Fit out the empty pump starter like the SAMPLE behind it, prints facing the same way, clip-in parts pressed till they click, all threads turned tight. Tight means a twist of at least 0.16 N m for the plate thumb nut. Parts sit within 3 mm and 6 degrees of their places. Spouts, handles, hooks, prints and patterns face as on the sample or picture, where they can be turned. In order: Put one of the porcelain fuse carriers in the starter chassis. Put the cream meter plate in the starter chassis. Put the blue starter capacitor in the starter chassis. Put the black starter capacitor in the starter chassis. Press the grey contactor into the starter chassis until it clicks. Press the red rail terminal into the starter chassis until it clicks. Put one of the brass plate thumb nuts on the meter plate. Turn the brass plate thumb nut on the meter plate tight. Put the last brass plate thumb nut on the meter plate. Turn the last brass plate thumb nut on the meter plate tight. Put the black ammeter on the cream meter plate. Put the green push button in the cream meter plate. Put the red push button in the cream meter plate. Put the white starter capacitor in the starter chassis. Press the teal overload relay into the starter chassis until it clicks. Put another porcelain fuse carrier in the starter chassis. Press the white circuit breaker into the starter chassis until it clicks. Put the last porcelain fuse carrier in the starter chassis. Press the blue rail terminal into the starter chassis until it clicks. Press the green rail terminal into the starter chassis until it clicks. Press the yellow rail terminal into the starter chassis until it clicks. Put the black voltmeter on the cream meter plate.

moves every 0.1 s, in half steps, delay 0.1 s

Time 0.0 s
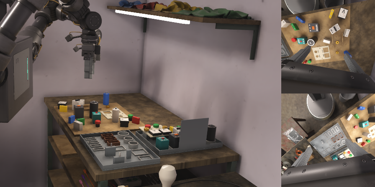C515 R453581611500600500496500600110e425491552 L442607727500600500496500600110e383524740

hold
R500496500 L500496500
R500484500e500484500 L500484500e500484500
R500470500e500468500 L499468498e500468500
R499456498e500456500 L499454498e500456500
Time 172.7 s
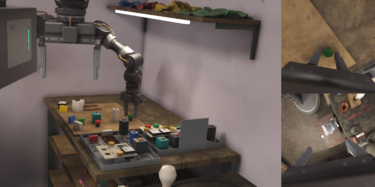C515 R461552463501600500599499517110e399481458 L498653702500600500588500453041e451548720

hold
hold
hold
L498496501
L497490500
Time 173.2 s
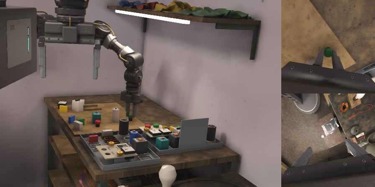C515 R461552463501600500599499517110e399481458 L498653702500600500588500453025e451548720

L499472496
L499446488500502500500e496466508
L495424471500508500500e496454508
L487412447500516500500e498446504
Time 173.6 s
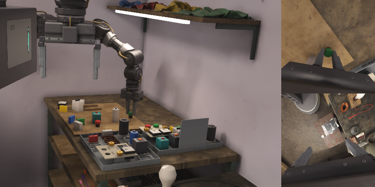C515 R461552463501600500599500517110e399481458 L498647701500600500588500453025e450545721

L483414418500524500500
L478432394500530500500
L477458380500534503500
L476480375500536503500
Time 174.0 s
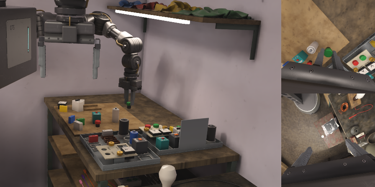C515 R461551463501600500599499516110e399481458 L495632690501600500582500442025e451535720

L478494374498536501500e551492431
L476500375500536500500e552496426
L474500376500536500500e551496419
L473500375498536501500e550500410
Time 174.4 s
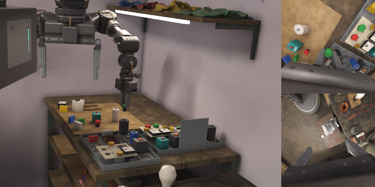C515 R461552463500600500599500517110e399481458 L490628661500600500563500422025e461533708

L474500376498534501500e546500408
L476500375500534500500e543502397
L476500375500536500500e538500391
L477500377500536500500
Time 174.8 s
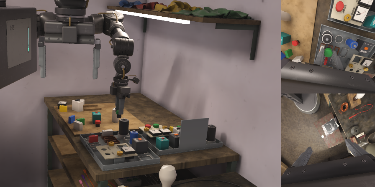C515 R461552463501600500599499517110e399481458 L485628636500600500541500409025e471533688

L477500377497536500500
L474502376497536500500
L474514379500534500500
L476532378500534500500
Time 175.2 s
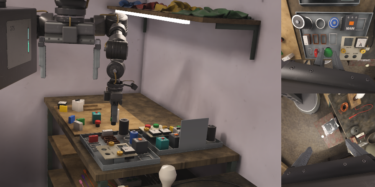C515 R461552463501600500599499517110e399481458 L481629614500600500520500402025e476534665

L478546388500532500500e498532384
L482556406499526498500e488536401
L487550437499518498500
L491536464497512500500
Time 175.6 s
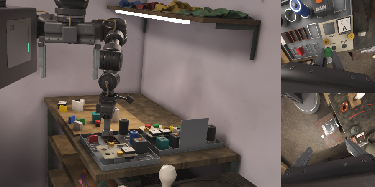C515 R461552462501600500599499516110e399481458 L475637588500600501495501400025e476540642

L498516487
L500506497
hold
hold
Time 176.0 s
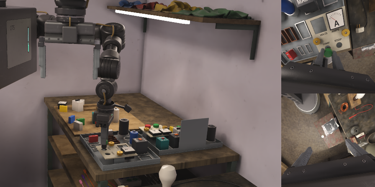C515 R461552463501600500599499517110e399481458 L474642583500600500489499401025e475544637

hold
L500502500
L500506503502500499500
L500510503
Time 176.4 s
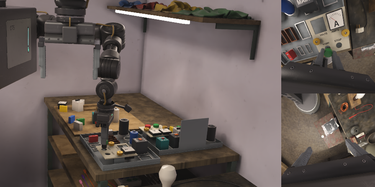C515 R461552462501600500599499517110e399481458 L474642583500600500489500401025e475544637

L501508502
L500508500
L500510500
L498514501
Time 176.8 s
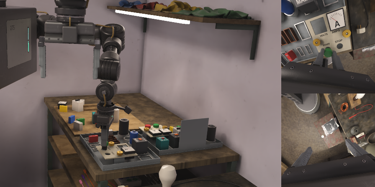C515 R461552463501600500599499517110e399481458 L475644583500600500489500401025e474545636

L498516501
L500520500
L500522500
L501522502
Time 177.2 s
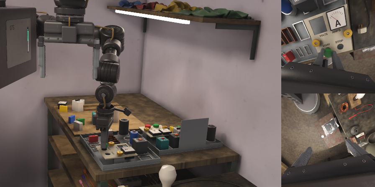C515 R461551463501600500599499516110e399481458 L474646583501600500489500401025e474547636

L501520502
L500518503
L498516501
hold
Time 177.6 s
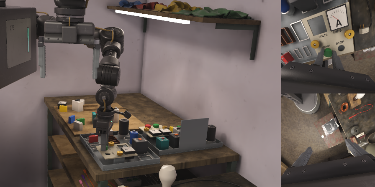C515 R461552463501600500599499517110e399481458 L474648583501600500489500401026e474549635

hold
L500508500
L500502500500500503510
L500500500500500503509
hold
